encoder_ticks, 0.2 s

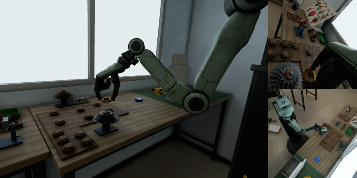R joints -54 10 123 13 -97 -15, 322 439 136, 1 2 -100, 26 97 2, 23, tips 19 26 149, 20 83 150, 8 53 77, -13 51 69. Torso joints 642. Base. Camera -327 555 331, 91 -35 -23, -34 -94 6
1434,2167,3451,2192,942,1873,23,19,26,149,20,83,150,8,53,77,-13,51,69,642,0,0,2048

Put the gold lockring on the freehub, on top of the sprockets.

1390,2148,3468,2179,945,1895,8,20,34,148,20,76,149,8,53,77,-13,51,68,642,0,0,2048
